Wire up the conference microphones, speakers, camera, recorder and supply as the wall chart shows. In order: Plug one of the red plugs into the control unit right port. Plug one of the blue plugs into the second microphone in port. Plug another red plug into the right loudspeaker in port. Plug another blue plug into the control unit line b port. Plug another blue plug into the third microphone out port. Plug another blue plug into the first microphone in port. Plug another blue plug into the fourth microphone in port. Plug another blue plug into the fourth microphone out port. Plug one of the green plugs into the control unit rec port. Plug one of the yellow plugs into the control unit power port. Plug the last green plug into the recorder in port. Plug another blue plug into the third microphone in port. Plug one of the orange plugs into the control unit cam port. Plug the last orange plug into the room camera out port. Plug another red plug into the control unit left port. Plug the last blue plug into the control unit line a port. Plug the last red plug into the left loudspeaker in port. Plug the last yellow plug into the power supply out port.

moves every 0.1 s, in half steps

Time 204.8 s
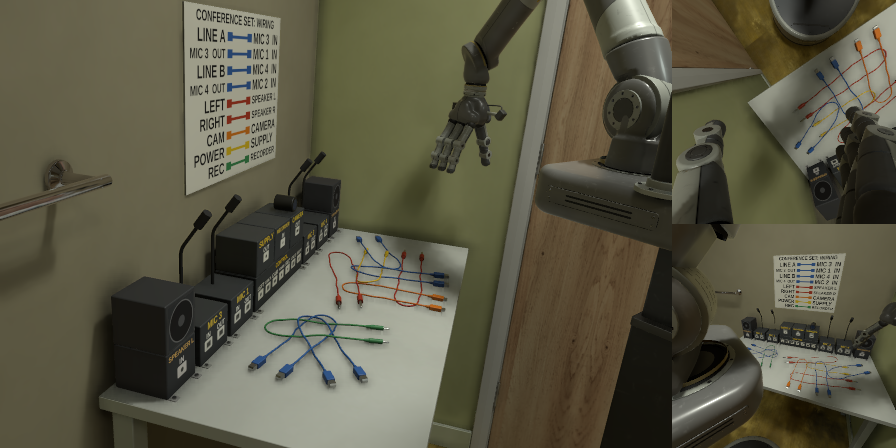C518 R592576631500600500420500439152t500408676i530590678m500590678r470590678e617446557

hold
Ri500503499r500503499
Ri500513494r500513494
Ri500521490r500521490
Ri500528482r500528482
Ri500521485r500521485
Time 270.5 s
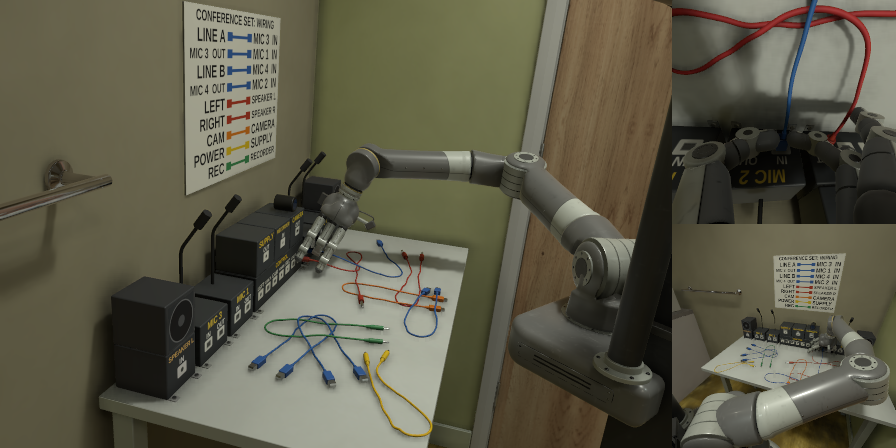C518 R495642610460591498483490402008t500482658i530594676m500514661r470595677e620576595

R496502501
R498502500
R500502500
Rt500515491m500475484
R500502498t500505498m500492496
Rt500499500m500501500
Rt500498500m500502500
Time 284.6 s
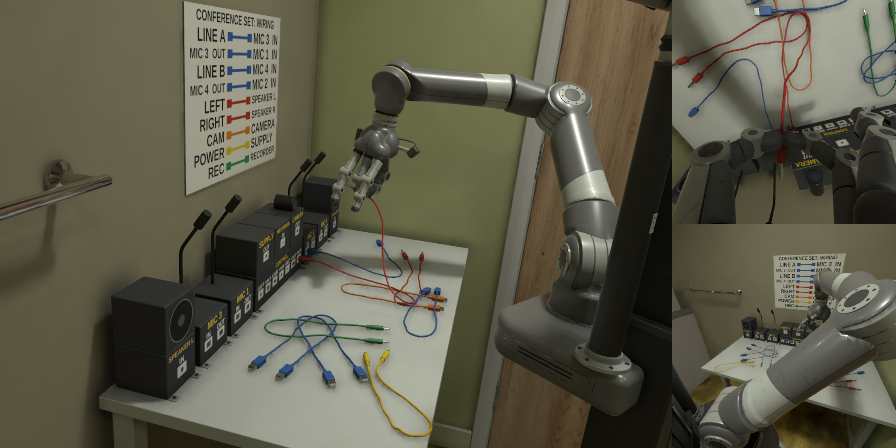C518 R523595588486599502443493418000t500487658i530595676m500508661r470595676e631534580

R504566567502504500500e502536531
R504566567502498498500e497540532
R502566569502496498500e496538530
R504564567502496498500t500517489i500498500m500473480r500499500
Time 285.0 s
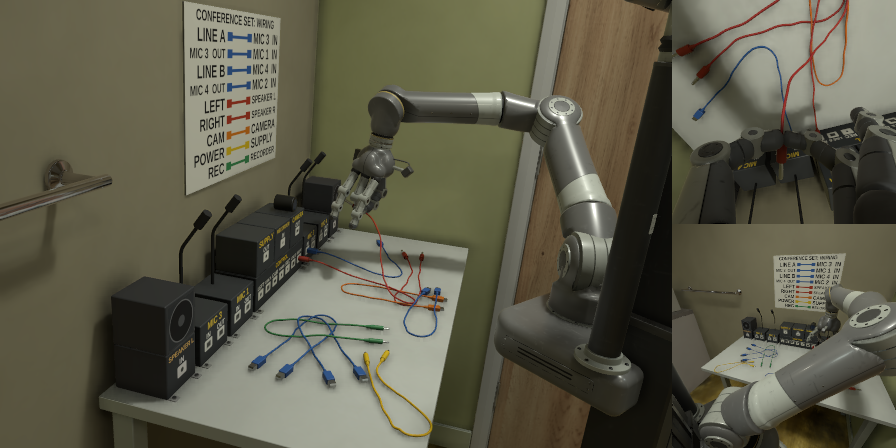C518 R524610604487599503443495418000t500487658i530595676m500508661r470595676e631542587

R504564569502496498500t500519487i500499500m500470477
R504562571502496498500
R505558572502494500500
R507550574502492500500e494540525
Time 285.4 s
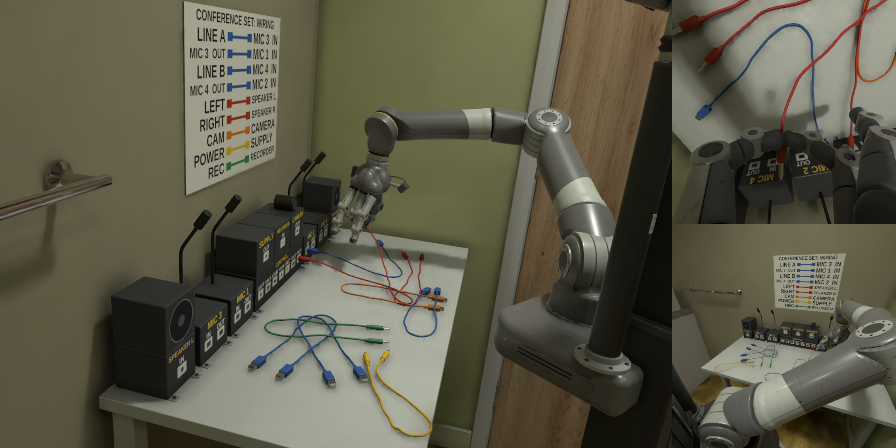C518 R525624620488599503446496416000t500488659i530594676m500508661r470594676e628550592

R508542580502490498500t500518488m500472479e491540523
R509534586502490498500t500515490i500499501m500476483r500499501
R511524589502488498500t500517489i500499500m500474481
R513518591504486499500t500518487m500471478
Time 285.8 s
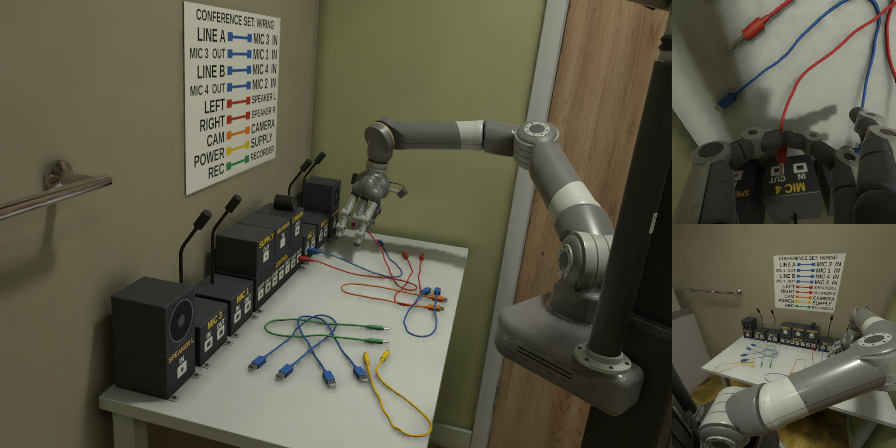C518 R527632639489599503453497412000t500488659i530594677m500508661r470594677e625558596

R511518591504486501500t500519487i500501500m500470477r500501500
R509518586504486501500i500501500
R506518580502488498500e462542511
R500520569502490498500t500519486m500470476
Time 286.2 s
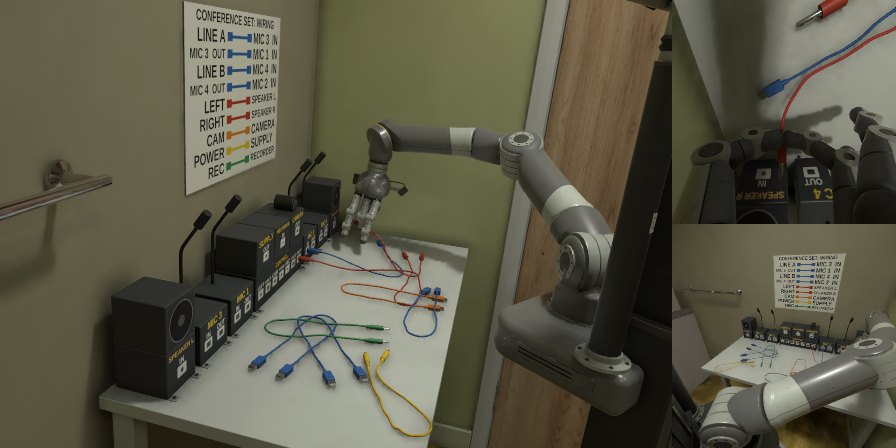C518 R529636658489599503463498407000t500488659i530594677m500508661r470595677e617566599

R494522554504492499500
R493518535504494501500
R491514519
R492510511t500518487m500471478r500499500
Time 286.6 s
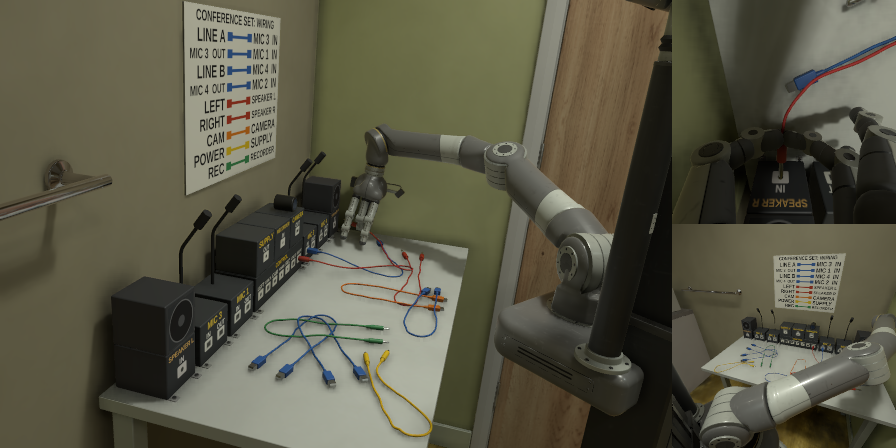C518 R528641667489599503468499405000t500488659i530594677m500508661r470595677e610572599

R493504505t500515490i500497501m500476483r500497501
R496502501t500512492i500495502m500481487r500496501
Rt500510494i500497501m500484490
Ri500499500r500499500
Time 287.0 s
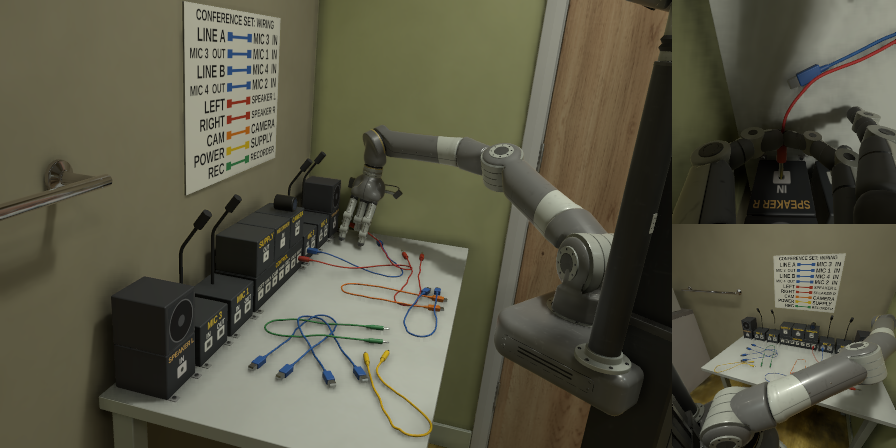C518 R527642667489599504467500405000t500487659i530591678m500508661r470591678e608573599

Ri500502499r500502499
hold
hold
R500500500500500498500i500502499r500502499
R498502500498500498500
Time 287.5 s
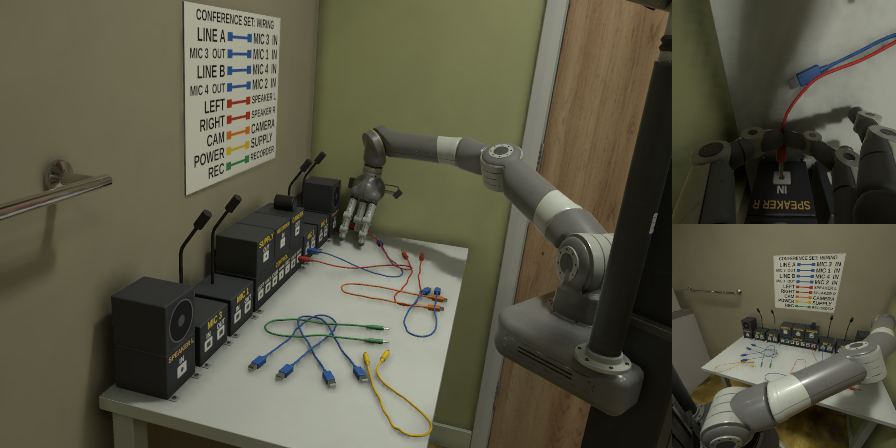C518 R527642667490599504467500405000t500487659i530593677m500508662r470593677e608573599

R494504501497498495500
R489508504497498493500
R487510506497500491500
R487508504498500490500
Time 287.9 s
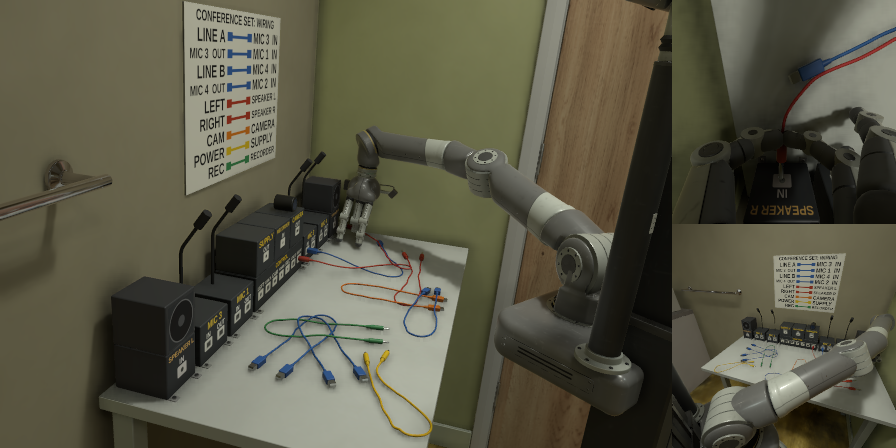C518 R525643668495600501468499405000t500487659i530594676m500508662r470594676e599576597

R488506502497498491500
R490504501t500512492i500501500m500481487
R498502502501500496500t500510494m500484490
hold
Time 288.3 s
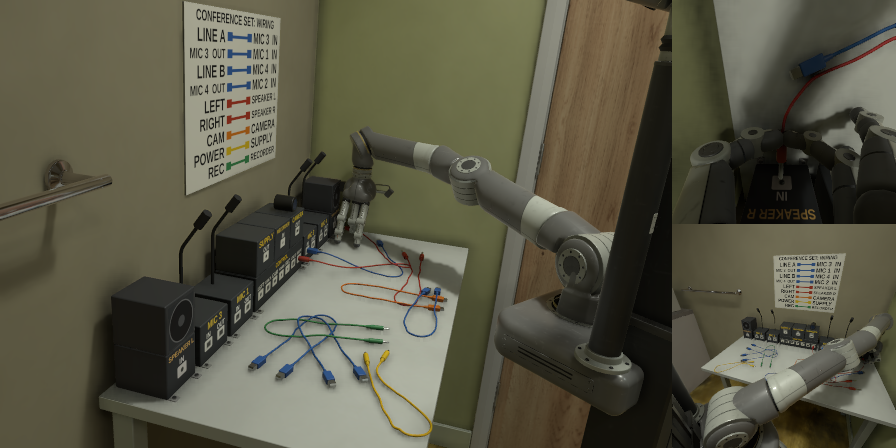C518 R524644669499600500469499405000t500487659i530595676m500508662r470594676e588581593

hold
hold
hold
hold
R498500500498500502500t500509494m500486491
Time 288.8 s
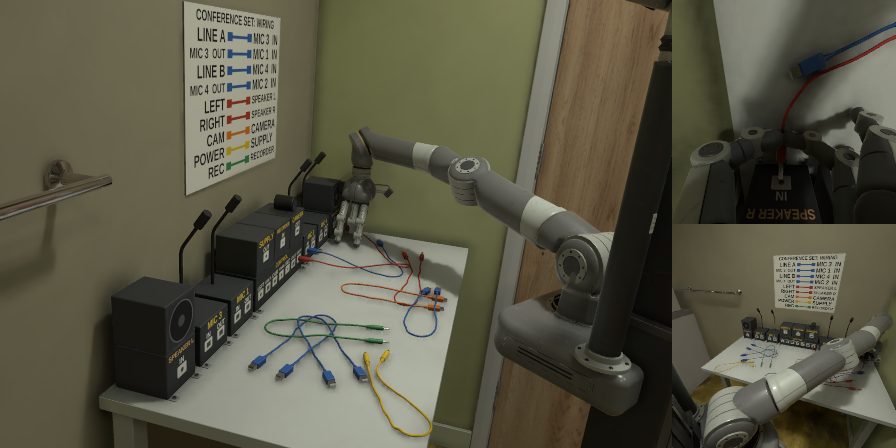C518 R523644669499600500469500405000t500487659i530595676m500508662r470594676e588581593

R494500499t500508495m500488492
R492502501498502502500t500507496m500489494
R492500501498502502500t500506496m500490494e453534477
R490500501500500502500e466524483
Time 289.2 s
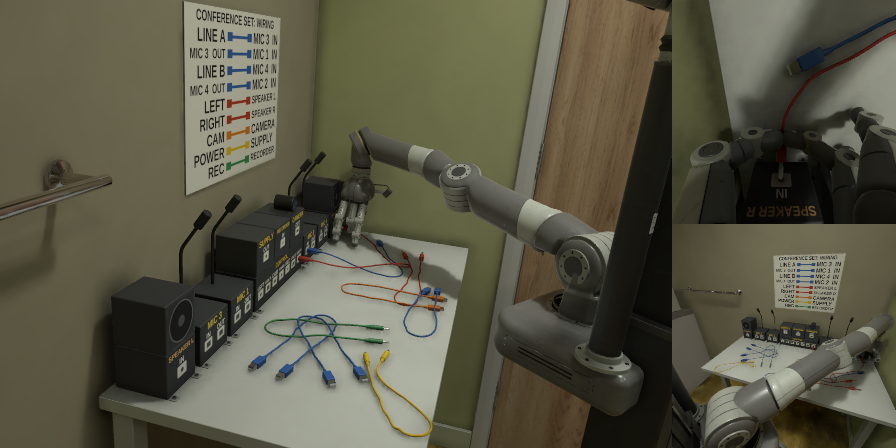C518 R522644669497600498468497405000t500487659i530595676m500508662r470594676e581586590

R490500501501500504500e494502499
R495498505503500507500t500506497m500491495e537470522
R499496506505500509500e576448536
R500492500504500513500t500507496m500490494
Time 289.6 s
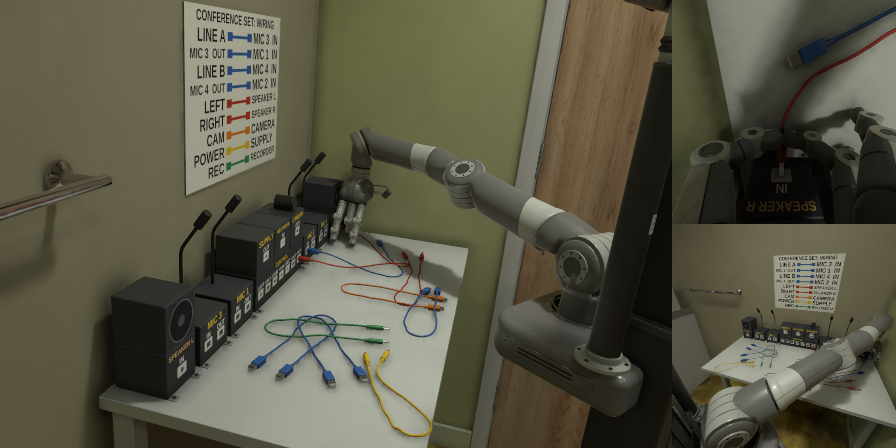C518 R521644669493600500468498405000t500487659i530595676m500508662r470594676e588582593

R496492499504500513500m500489493
R496494499504500517500t500508495m500487492
R498492500507500523500t500509494m500486491
R498486500510498528500m500485491
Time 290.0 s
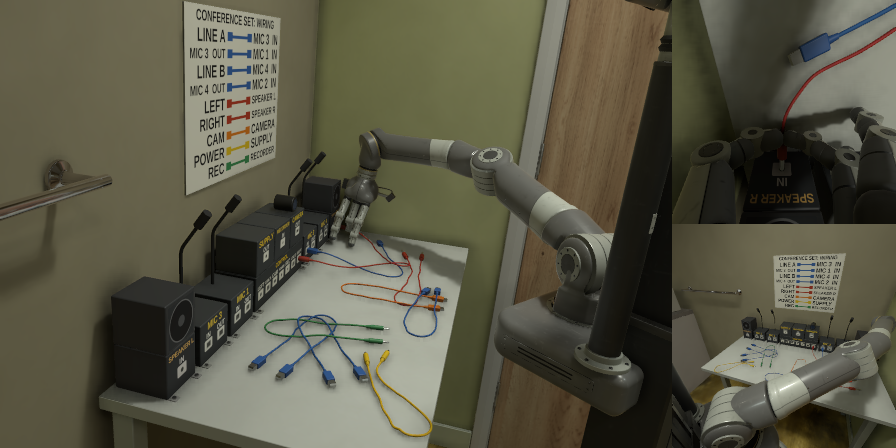C518 R520643669481598504468498405000t500487659i530595676m500508662r470594676e605574599

R498486500510498526500
R500490498505500521500
R500494500502500512500
hold
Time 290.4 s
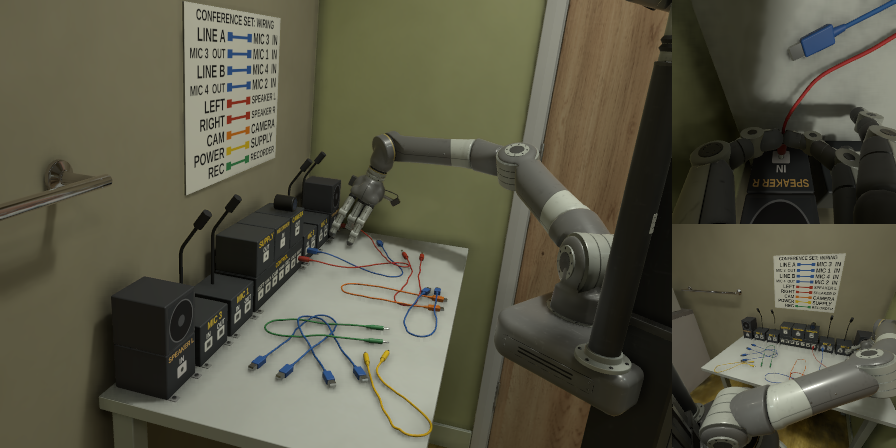C518 R520641669468594509468498405000t500487660i530595676m500508662r470594676e619572601

R498498500
hold
hold
R496498499t500512493i500502499m500482488r500502499
R494498501500496500500t500518488i500504498m500473480r500505498
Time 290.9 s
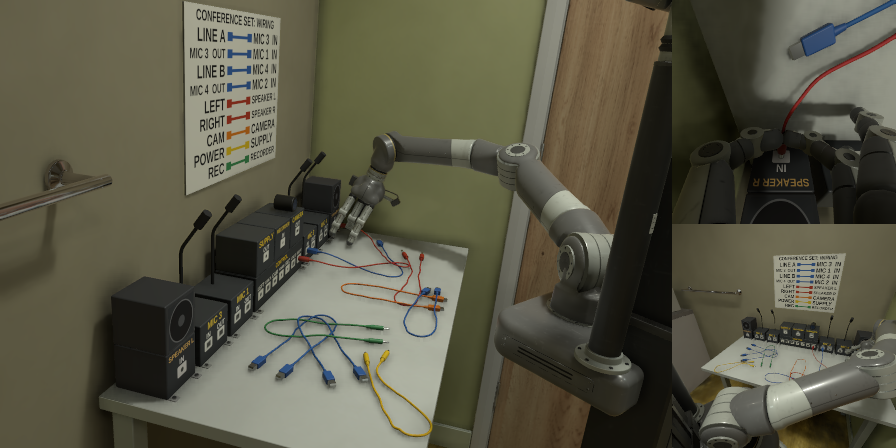C518 R520641669467594509469498405000t500487660i530595676m500508662r470595676e619572601

R487500504500492500500t500522484i500503499m500467473r500503499
R481500505500490500500i500501500m500467472r500501500
R477500505500488500500i500498501r500498501
R473498504502488502500
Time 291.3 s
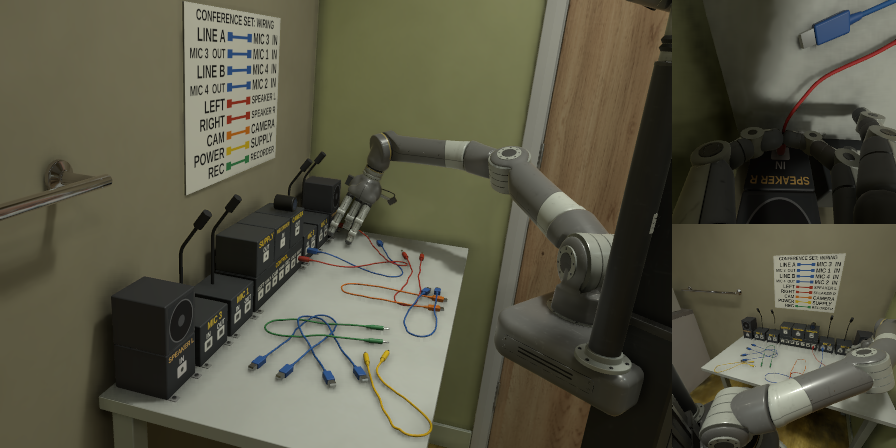C518 R517642671467594506476497403000t500487660i530597676m500508662r470597675e614574601

R471498506502492502500
R473494506
R471494506
R465492505
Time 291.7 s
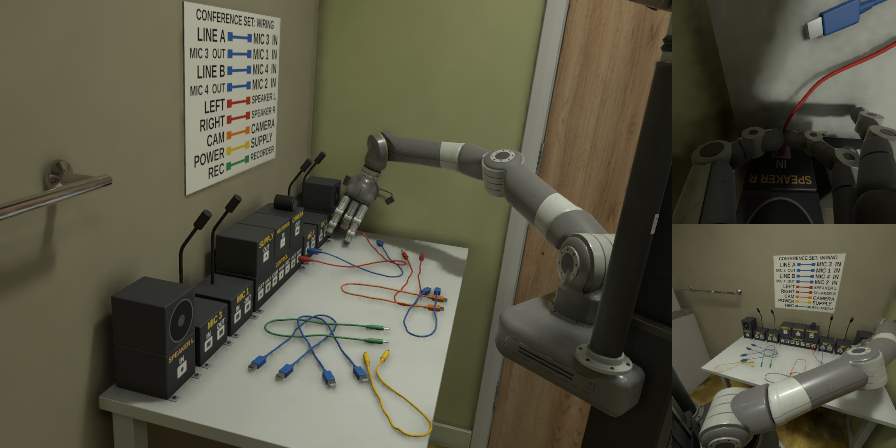C518 R515642672467594505477497403000t500488660i530596676m500509662r470596676e609576600

R465492503502496502500
R465492503
hold
hold
